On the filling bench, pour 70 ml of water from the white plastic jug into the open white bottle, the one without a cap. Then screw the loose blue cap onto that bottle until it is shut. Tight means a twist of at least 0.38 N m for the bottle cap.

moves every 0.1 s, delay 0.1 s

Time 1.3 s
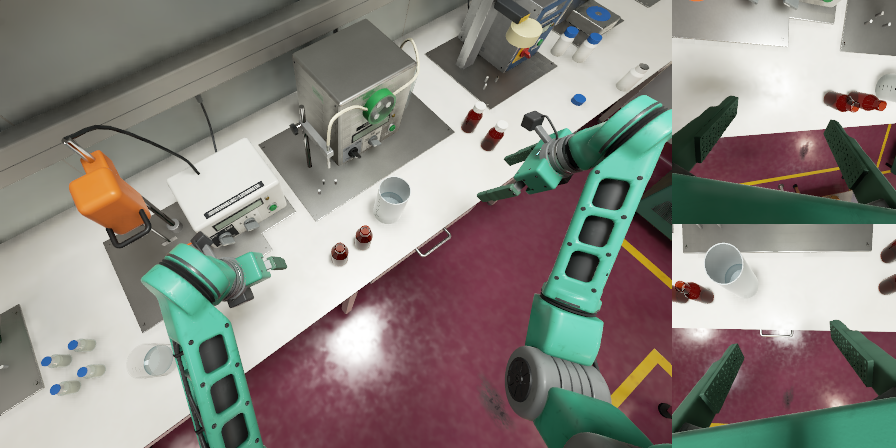C567 R583646336474592528564495577104e577629237 L458658285510596526590480538104e473632183

hold
R500501501500502500500 L500501497501499501500
R499504502501505500500 L500501493502499503500
R497508504502512499500 L501503483505497506500
R495513506503519499500 L502504474508496509500
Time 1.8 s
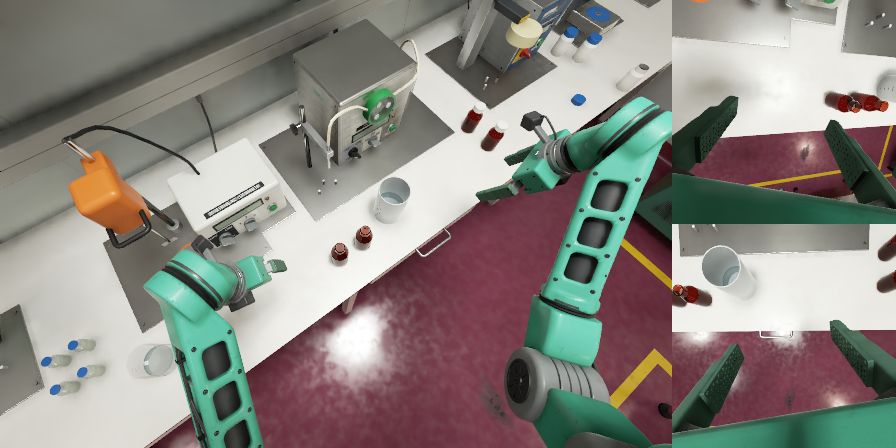C567 R583646336475592529566494575104e577629236 L458658284508596527590481539104e474633181

R494517509504524499500 L502506463511494512500
R494520510506528499500 L502506457513493514500
R494520511507530500500 L502506453515491515500
R494521510508531501500 L502505452515491516500
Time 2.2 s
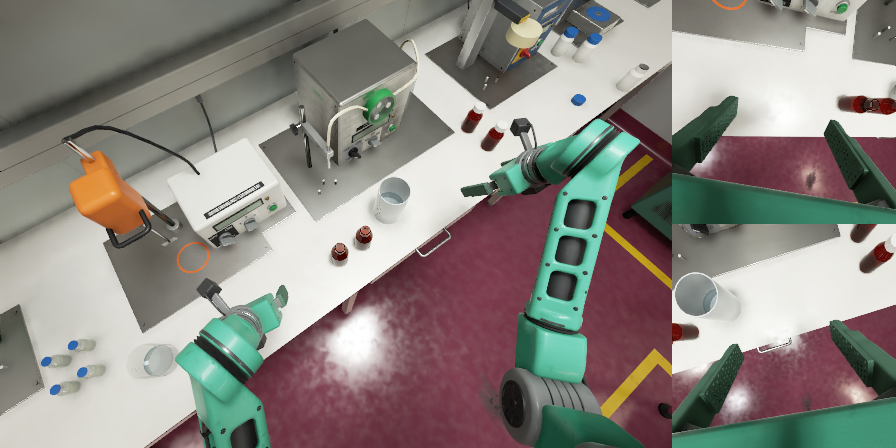C567 R581652340486591539585490553104e575632229 L458660271492591540589489543104e479637160

R494520511510530502500 L503504455515492515500
R493520512511530502500 L503503460514494514500
R493519511512529503500 L502502469511495511500
R493519511514529504500 L501502478507496507500
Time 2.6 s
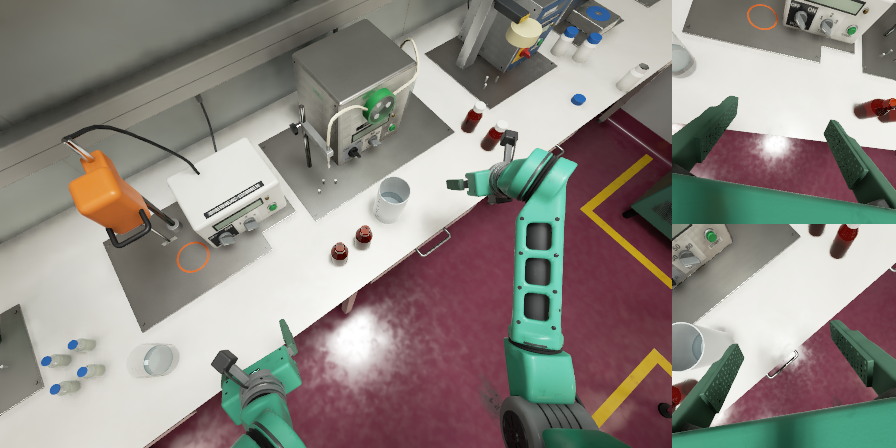C567 R579661344505585553599489509104e575634221 L459662252468577555585498552104e480631127

R494518511514527505500 L500501489504498504500
R494517510514524505500
R495513508511519504500 L500501499
R496509505508513503500
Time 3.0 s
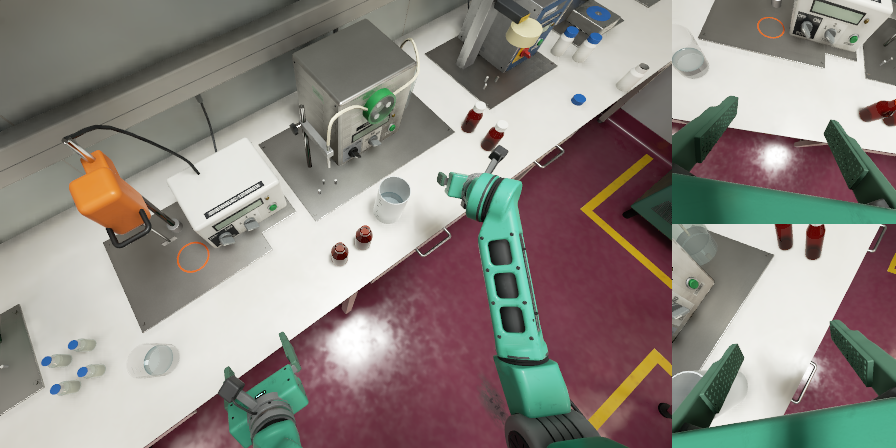C567 R576668348520575563596496473104e576635216 L460662248462572558584500554104e476626117

R498504503505508502500
R500503501
hold
hold
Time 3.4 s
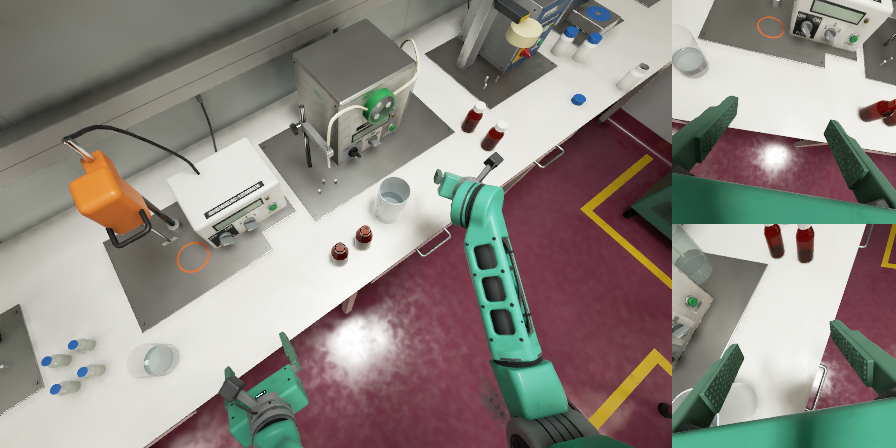C567 R576669349525572565593500464104e577635216 L460662248462572558584500554104e476626117

hold
B500498500
B501492500
B503485500
B504476500
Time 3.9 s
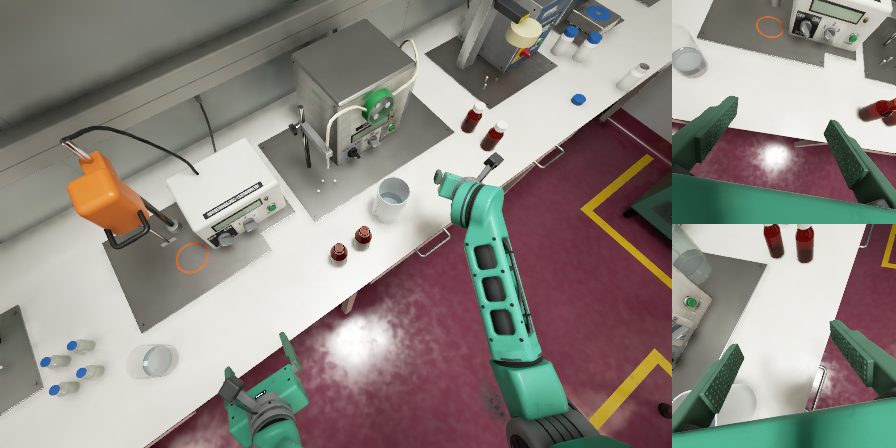C567 R575670349525572565593500464104e577635216 L459662248462572558584500554104e476626117

B505469500
B506462500
B507456500
B508449500
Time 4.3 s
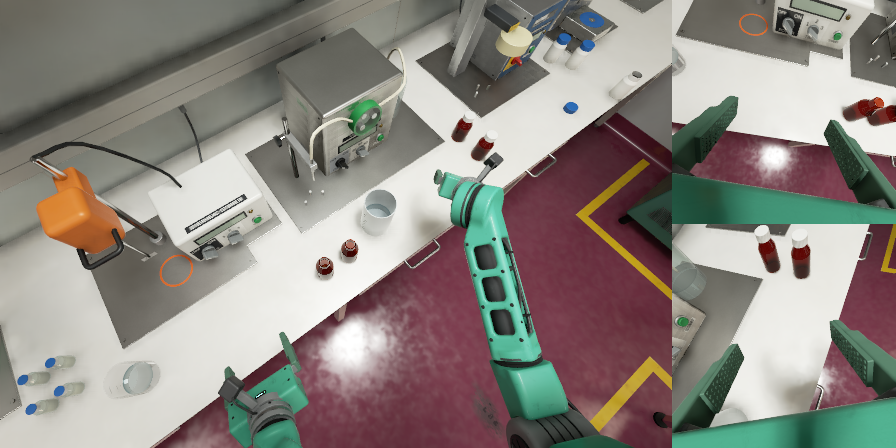C567 R583668349525572565593500463104e582634214 L466661249463572559585500553104e479625117

B509444500
B509439500
B510435500
B511432500
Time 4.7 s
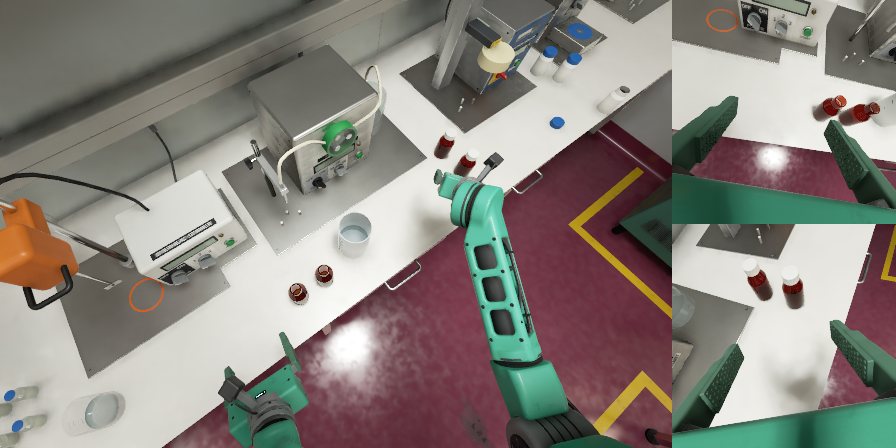C567 R583666359525572565593500463104e581632223 L466659258463572558584500554104e480623125

B511430500
B512428500
B512427499
B511428499
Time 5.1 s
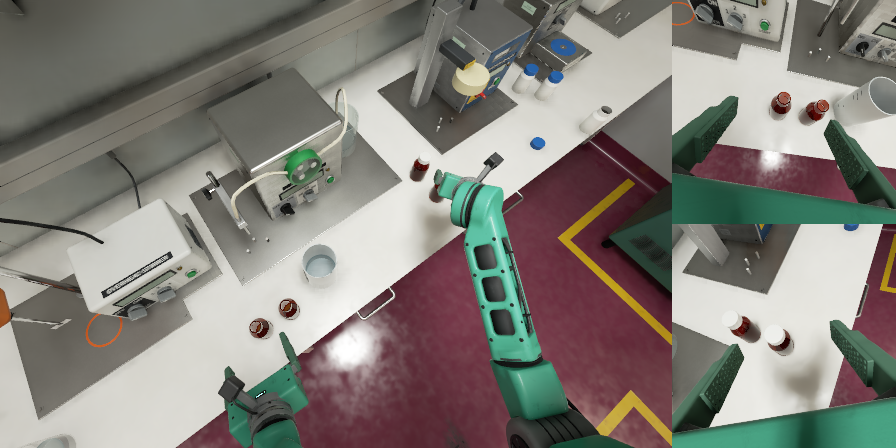C567 R583666345526572564593500463104e583631212 L466658245463572559585500553104e480623114

B511429500
B511431500
B511434500
B510437500
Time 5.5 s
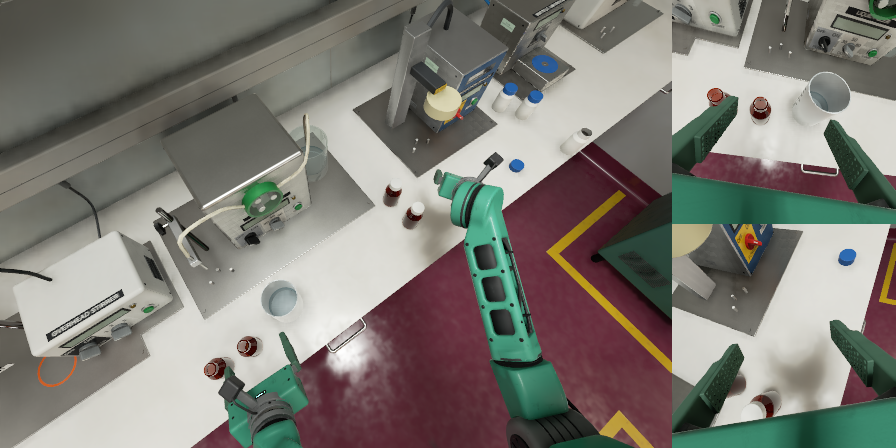C567 R580666353525572565593500464104e581632220 L464659252463572558584500554104e480623121

B509441500
B508446500
B508453500
B507460500
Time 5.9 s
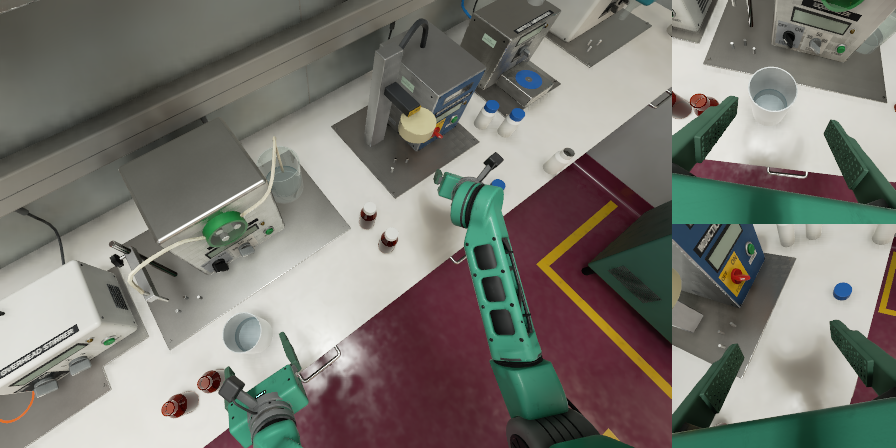C567 R578666355526572565593500463104e576632220 L461659255463572559585500553104e473624123

B505466500
B504473500
B503481500
B502489500
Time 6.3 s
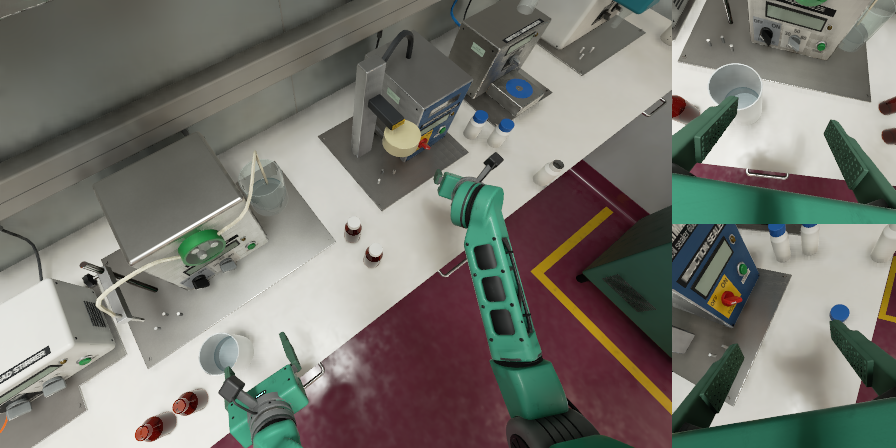C567 R581664350525572565593500463104e580630215 L464657249463572559585500553104e478621118

hold
hold
hold
hold
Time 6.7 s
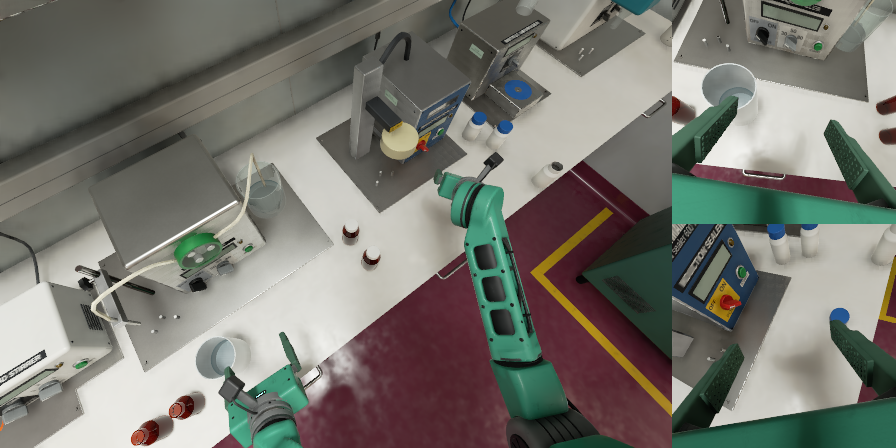C568 R579670351524572565593500464104e581635218 L464662249462572558584500555104e481627119

hold
R507501501500501500472 L497502497500498500500
R515503503500503499500 L494505494501495501500
R529507505501507498500 L488509488502490502500
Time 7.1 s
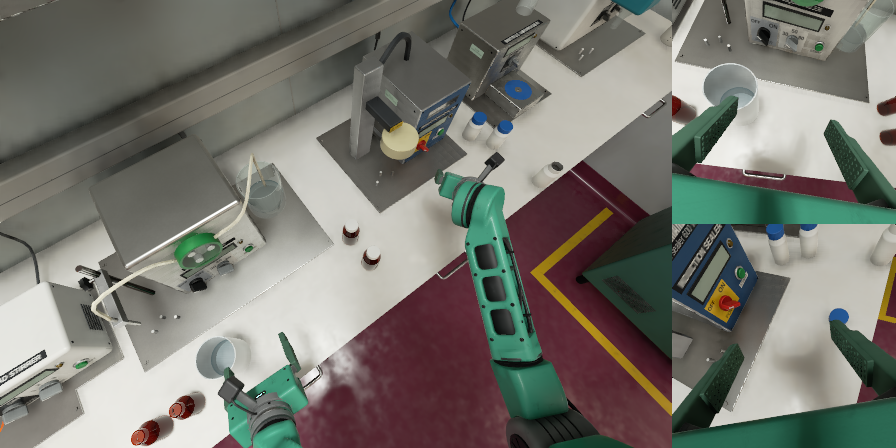C568 R580670351525572565593500464104e581635218 L464663249462572558583500555104e481627119

R542510508501510497500 L483513483502487502500
R552512509502512497500 L479517480502484502500
R558512510502513497500 L477519480502483502500
R560513510502513497500 L477520486502486501500
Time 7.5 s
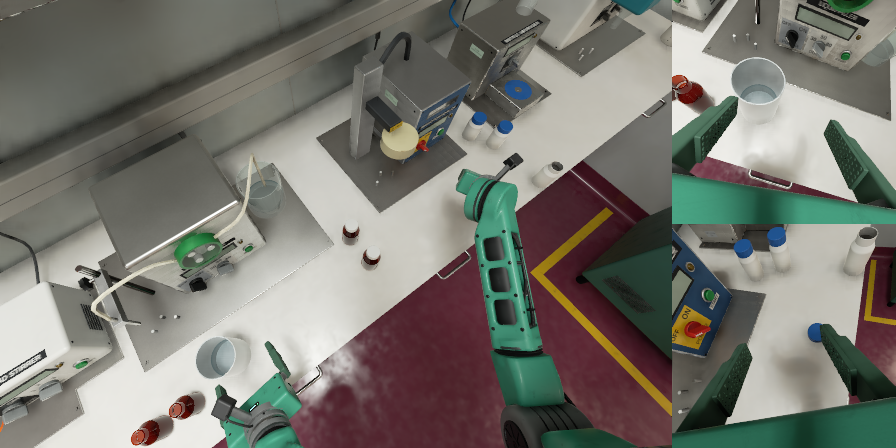C568 R597674355536570562588498452077e580636221 L457668242450570551572500570104e480625116

R561513511502513498500 L479519493501490501500
R560514511502512498500 L485515500501494501500
R560513511503512498500 L491510503
R560514510503512498500 L495505502500499500500
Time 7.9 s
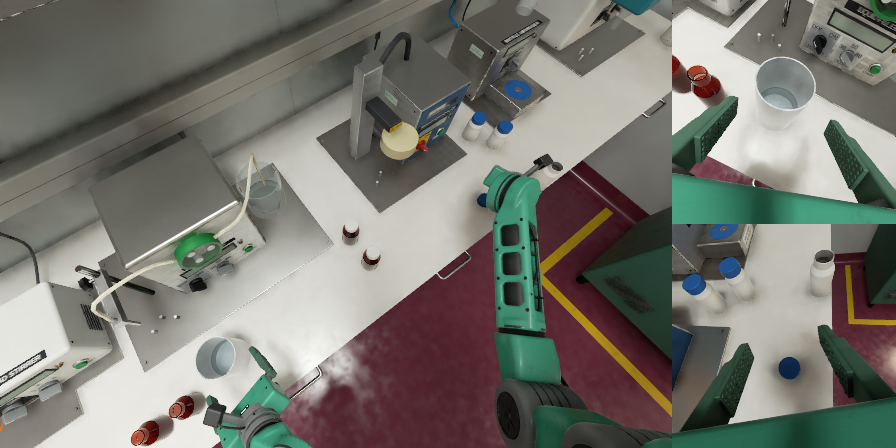C568 R617679358546568557580497439076e579637228 L450674240443568546563500578104e482626116

R559514510503511499500
R557514511502510499500
R553515512502509500500
R544517513502507500500
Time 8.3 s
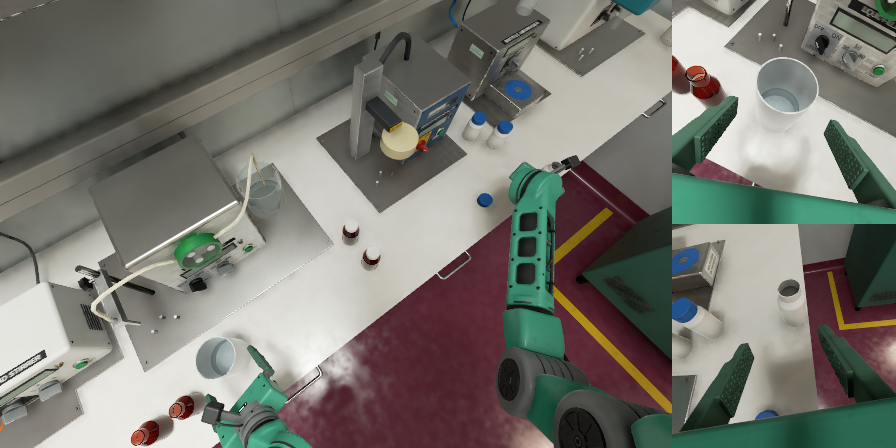C568 R642685363556565552569499427076e581637238 L449676240443568546562500578104e483626117

R534517513
R521514511501502500500
R512510507
R505505504
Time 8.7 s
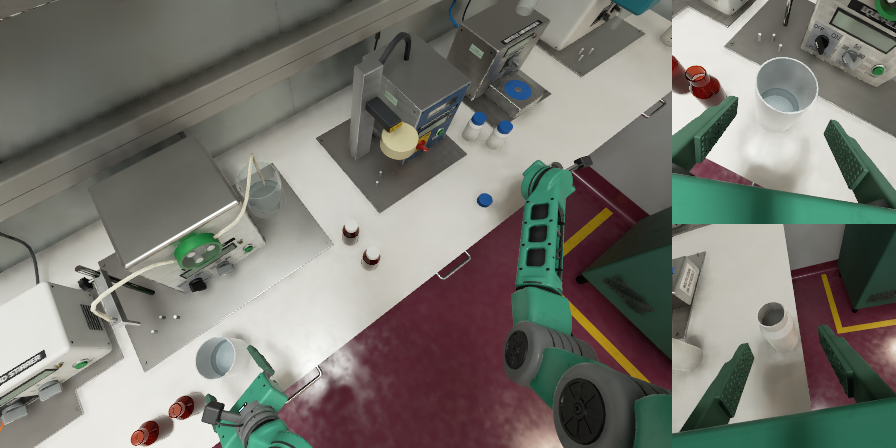C568 R654691368558564550565500424076e586635248 L449676240443568546562500578104e483626117

hold
hold
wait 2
R499502502 L497504502
R499504504 L493508505
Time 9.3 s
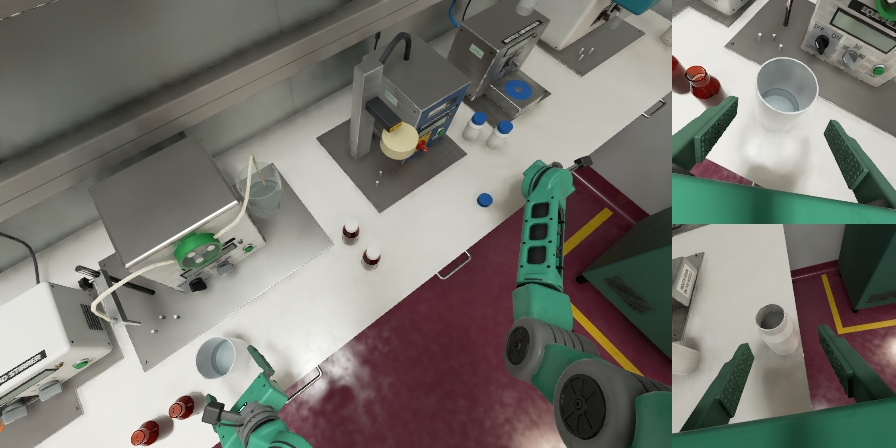C568 R655692369558564550565500424076e586635249 L449676240443568546562500578104e483626117

R502509509 L487514511
R507513513 L481520515
R512517515 L478523517
R515518515 L478523516
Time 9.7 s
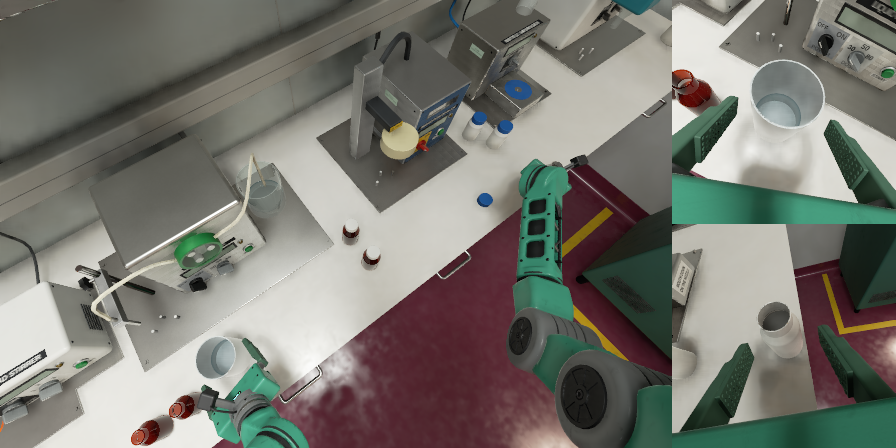C568 R657696372558564550565500424076e588634253 L443682245443568545562500578104e486628121

R514517512 L482519514
R511513510 L486516511
R507507506 L492510507
R504505503 L495506503
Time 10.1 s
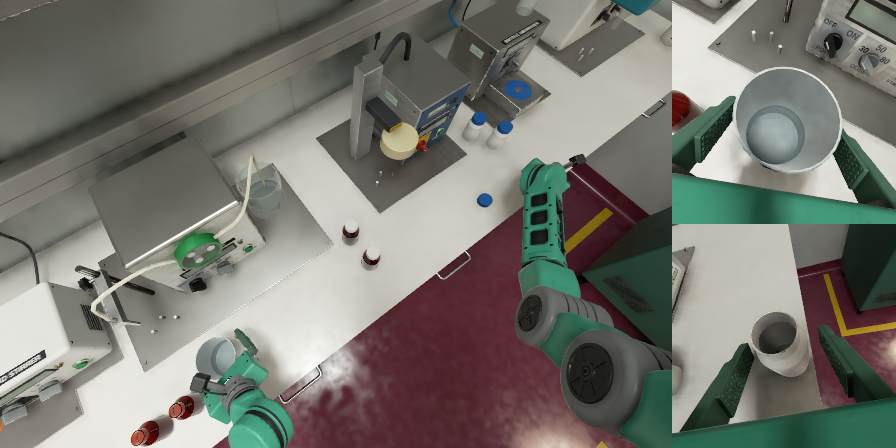C568 R661701377558564550565500424076e591631261 L436689250443568546562500578104e490632128

hold
L499501501
hold
R500500500500500500460 L500500500500500500466
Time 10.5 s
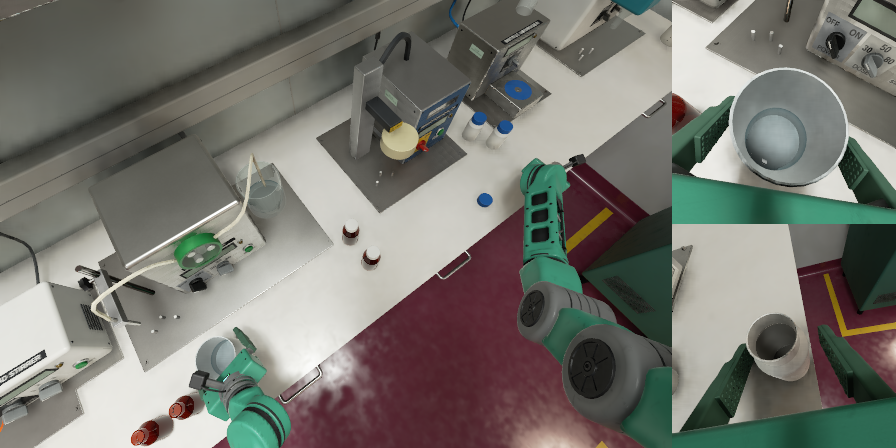C568 R662702377558564550565500424076e592630263 L436690250443568546562500578104e490632129

R500500500500500500460
R500500500500500500460
hold
R500500500500500500460
R500500500
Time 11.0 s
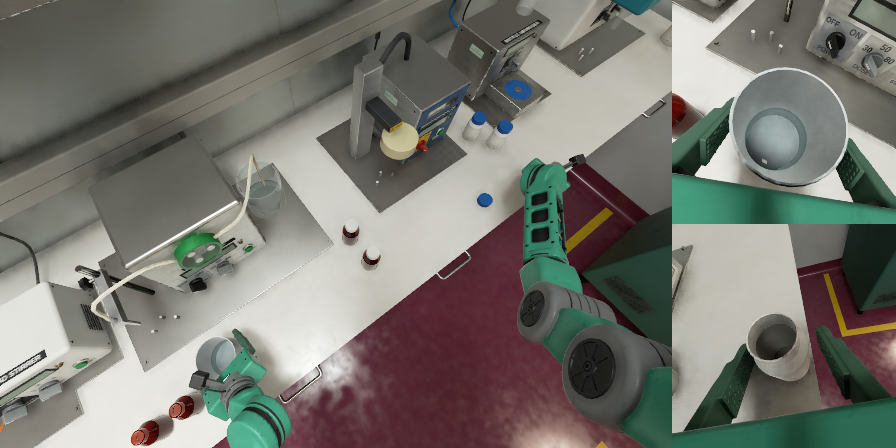C568 R662702377558564550565500424068e592630263 L435690250443568546562500578092e490632129

hold
hold
hold
hold
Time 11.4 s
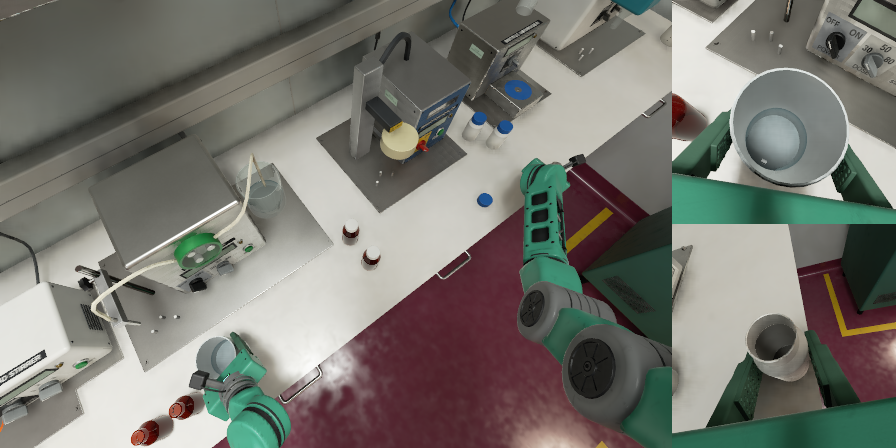C568 R662702377558564550565500424046e592630263 L435690250443568546562500578081e490632129

hold
hold
R500498500 L500498500
R500495500 L500495500
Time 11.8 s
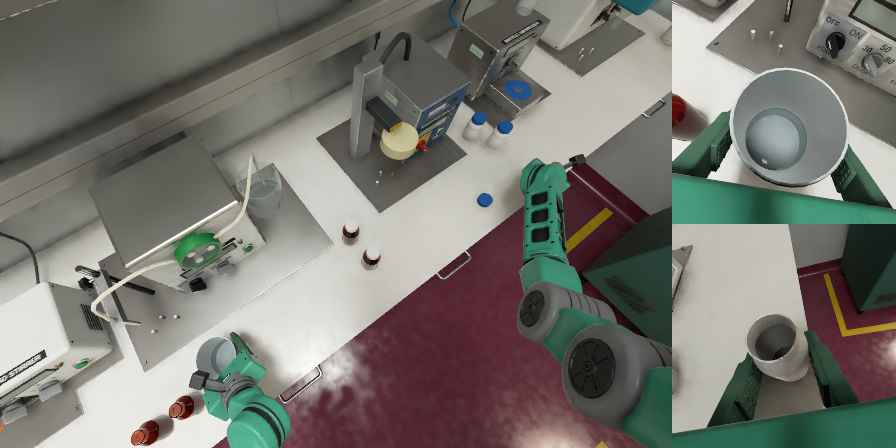C568 R662702377558564550565500424046e592630263 L435690250443568546562500578081e490632129

R500490500 L500490500
R500486500 L500484501
R500484500 L500483501
R500487500 L500485501
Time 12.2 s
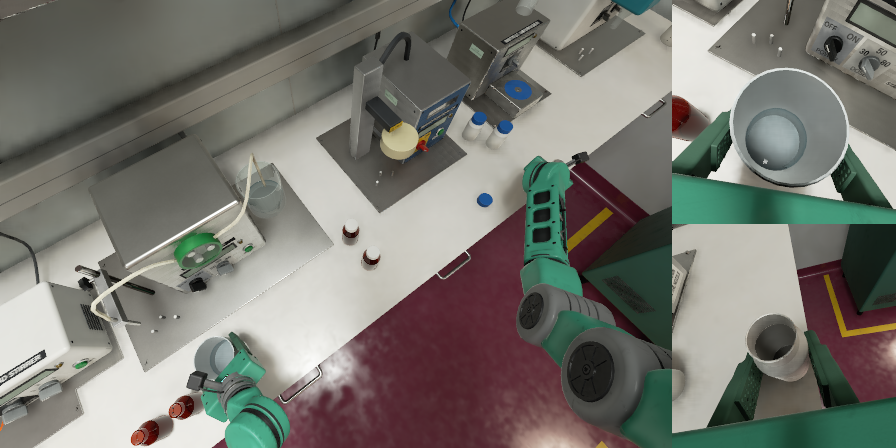C568 R662699377558564550565500424046e592631262 L436687250443568545562500578081e490632129

R500491501 L500491500
L500495500
hold
hold
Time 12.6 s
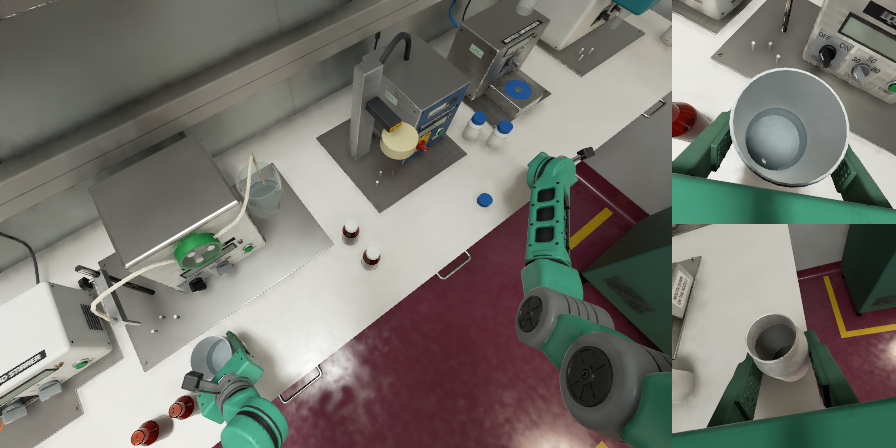C568 R662695378558564550565500424046e591631261 L436683250443568546562500578081e490632129

R495499496
R489498490
R478497481
R469496473
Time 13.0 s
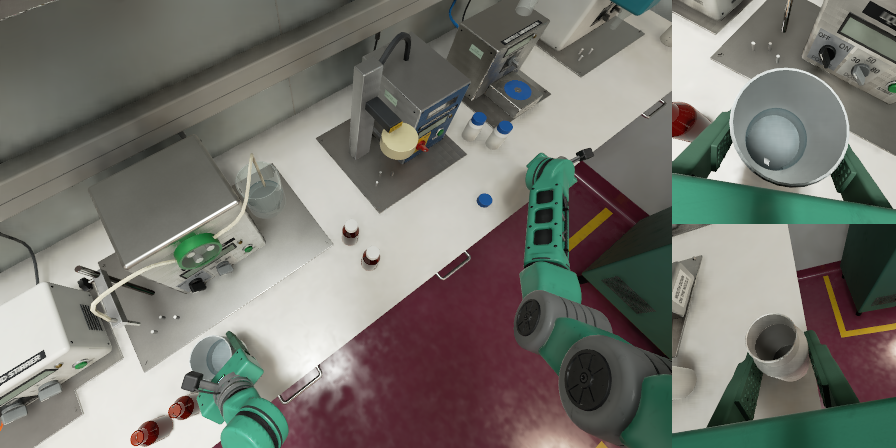C568 R660695376558564550565500424046e590632259 L436683250443568546562500578081e490632129

R461495467500499500500
R457495464
R455495462500498500500
R454495462500498499500
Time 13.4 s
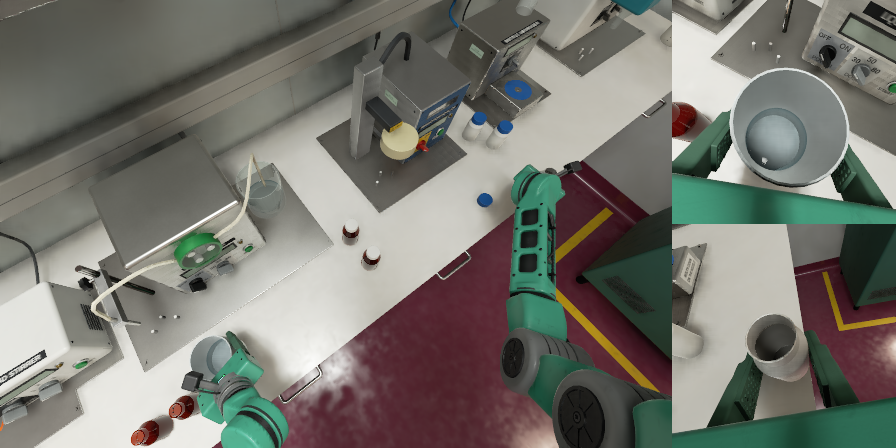C568 R647693364557564550566500425046e583636243 L436683250443568545562500578081e490632129

R452496463500497500500
R451496464500496500500
R451496465500494500500
R450497465500493500500
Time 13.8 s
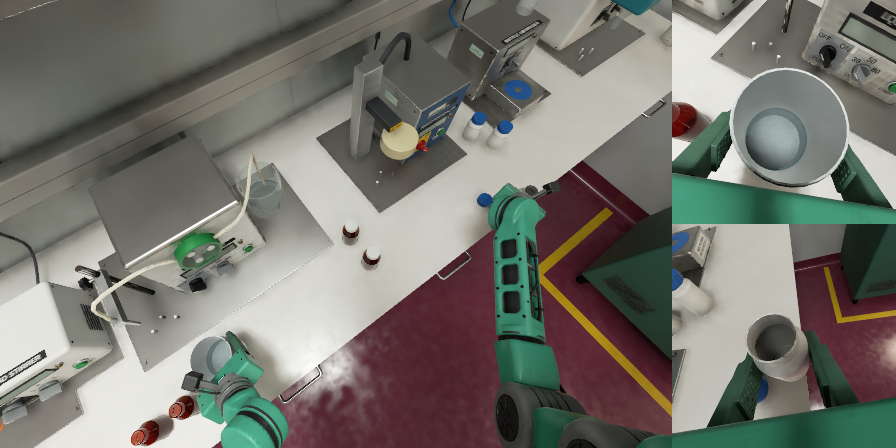C568 R629691350556564553568500427046e578637224 L436683250443568545562500578081e490632129

R449497466500492500500
R448498467500491500500
R448499468500490500500
R447499468500488500500
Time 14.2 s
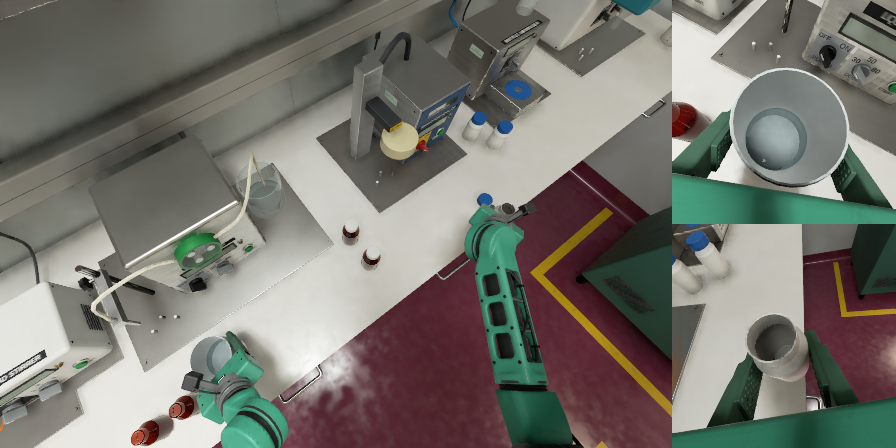C568 R610689336550564558575500434046e580634206 L436683250443568545562500578081e490632129

R446500469500486500500
R445501469500485501500
R444501470500483501500
R443501471500481501500
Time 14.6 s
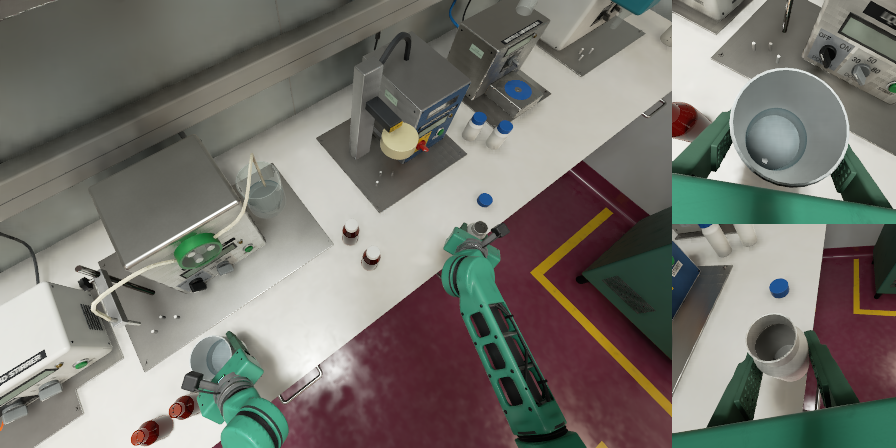C568 R592689325542564565584500446046e590628193 L436683250443568545562500578081e490632129

R442501472500480500500
R442502472500479500500
R444503473500478500500
R446503475499478501500
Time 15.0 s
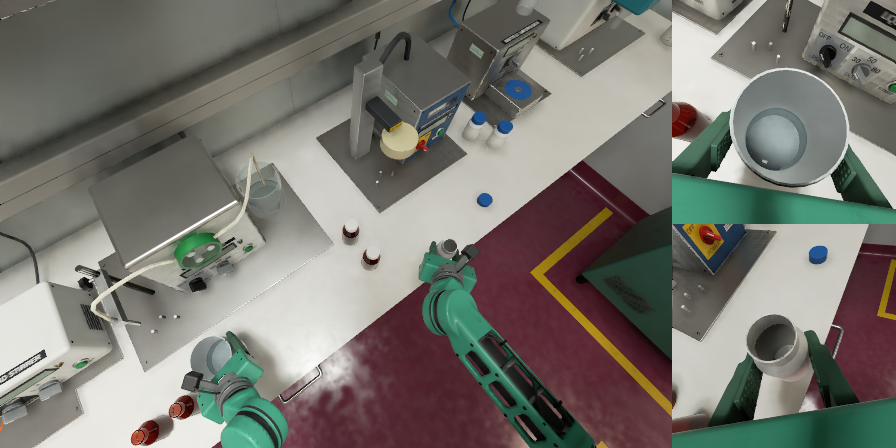C568 R568689312523564574596500470046e606623192 L436683250443568546562500578081e490632129

R447504476499478501500
R447504477499478501500
R448504476500478500500
R448504476500478500500
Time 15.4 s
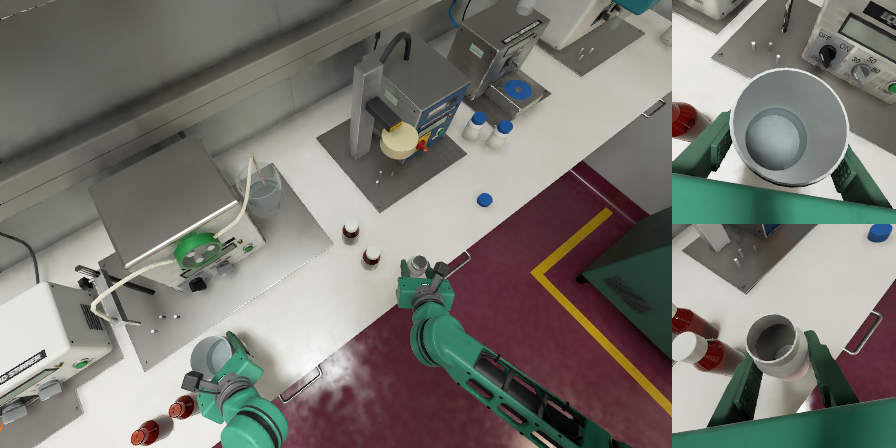C568 R548690303502564577600500498046e619620199 L436683250443568546562500578081e490632129

R448504477500478500500
R447505477499478501500 L500499500
R447506476499479501500
R445505476499478501500
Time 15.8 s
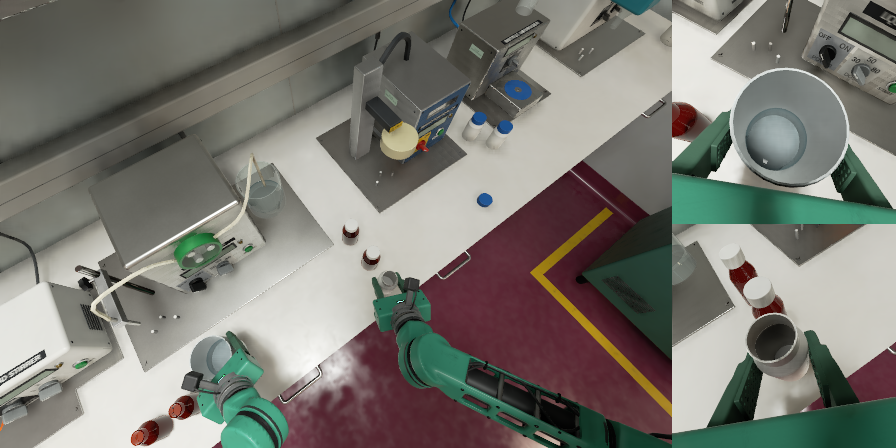C568 R531691295483564575597499523046e623621210 L436683250443568546562500578081e490632129

R443506475500478500500
R442507475500478500500
R443508475500480500500
R446510476499481501500
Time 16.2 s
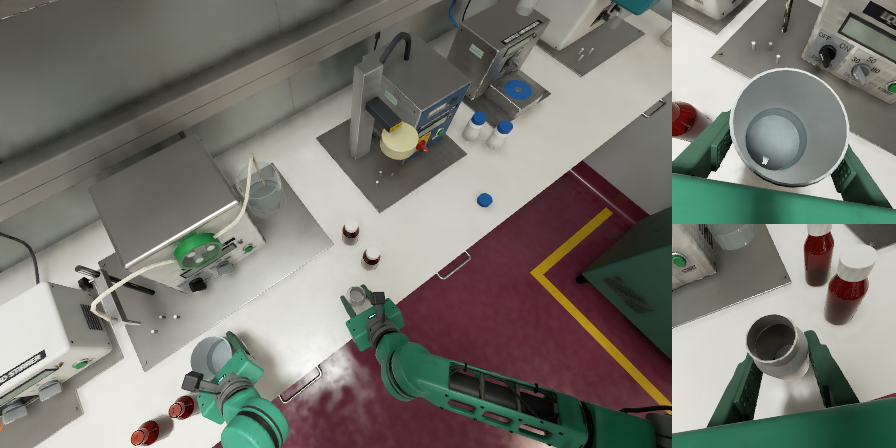C568 R509693284461564566586499551046e620625218 L436683250443568545562500578081e490632129

R458513481499485500500
R472516487499490500500
R485517493500494500500
R494515497
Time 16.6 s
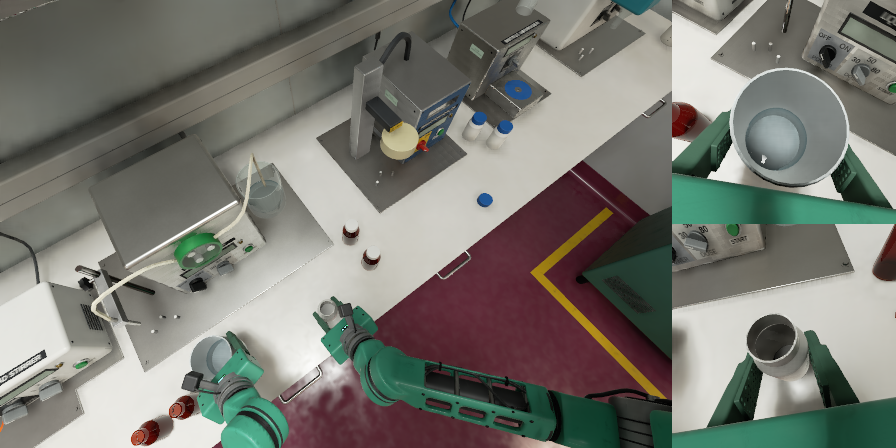C568 R492698277449564557574500567046e613629223 L436683250443568546562500578081e490632129

R498510500
R500505500499500500530
hold
hold
